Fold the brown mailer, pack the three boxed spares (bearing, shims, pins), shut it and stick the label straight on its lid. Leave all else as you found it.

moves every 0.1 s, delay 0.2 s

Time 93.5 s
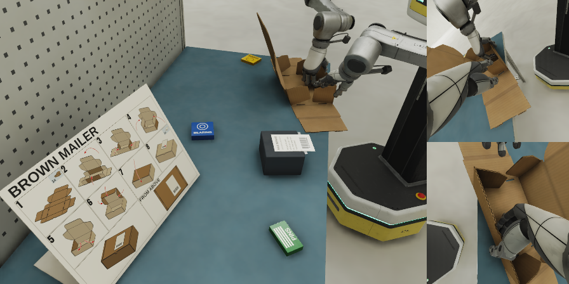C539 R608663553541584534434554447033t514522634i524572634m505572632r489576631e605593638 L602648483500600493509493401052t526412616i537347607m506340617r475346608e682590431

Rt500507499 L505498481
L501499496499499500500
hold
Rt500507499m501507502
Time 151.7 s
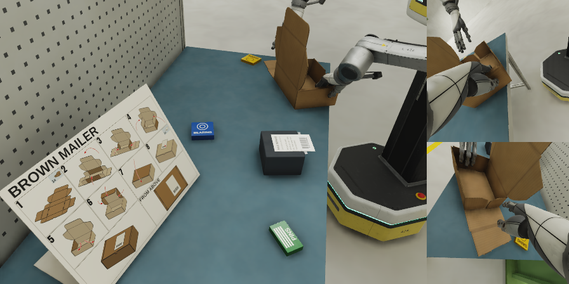C539 R588645602511598514439518423054t526587616i537652607m506663613r476654608e629570696 L604660503500600501512501401003t526415618i530394632m506396641r482398634e676587433

R528468463510505492500
R525471468509505493500
R515482480505503495500
R506492493
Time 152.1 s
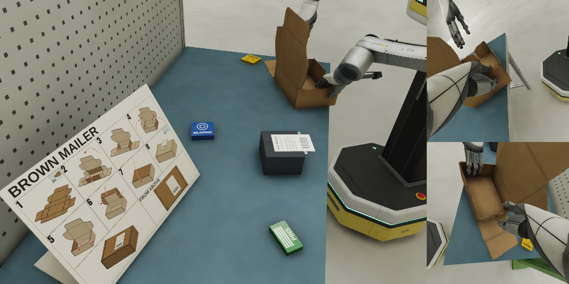C539 R600633589524594525436535431053t526588616i537652607m506663613r476654608e616566681 L604660503500600501512501401003t526415618i530394632m506396641r482398634e676587433

R501498500
hold
Lt502492493
hold
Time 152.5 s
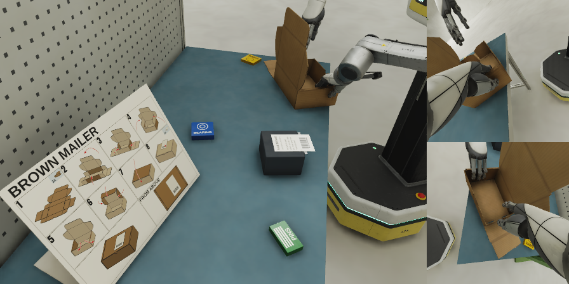C539 R604628584528591529436540435053t526588616i537652607m506663613r476654608e612563675 L604660503500600501512501401003t526415618i530394632m506396641r482398634e676587433

Ri499499501
Rt497489507i497494507m500497503r500499501
Rt492460519i494484516m500488510r503493507 Lt502492493
Rt487430521i491474521m501467519r507487512
Rt485416509i492473518m501462517r510474518
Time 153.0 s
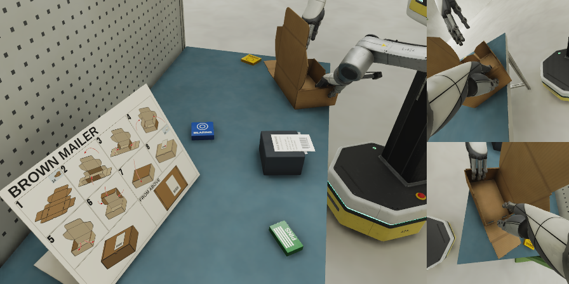C539 R604628584528591529436540435056t525583620i535649611m506662615r476653608e612564675 L604660503500600501512501401003t526415618i530394632m506396641r482398634e676587433

Rt490439500i494476513m500464511r509468517
Rt495465495r506475511 Lt502491492
Rr502486504
hold
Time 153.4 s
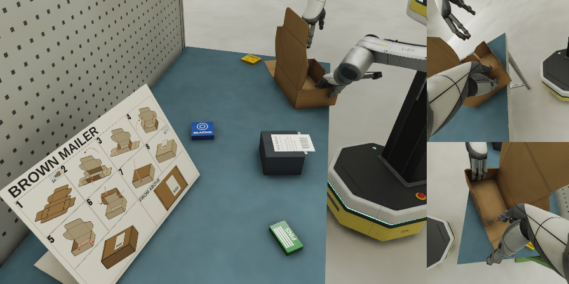C539 R604628584528591529436540435103t510497635i525616633m507618635r487622629e612564675 L604660503500600501512501401003t526415618i530394632m506396641r482398634e676587433

hold
hold
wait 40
R504501482t500502501i500497501m500497500r500497500
R508503464t501504501i500496501m500498500
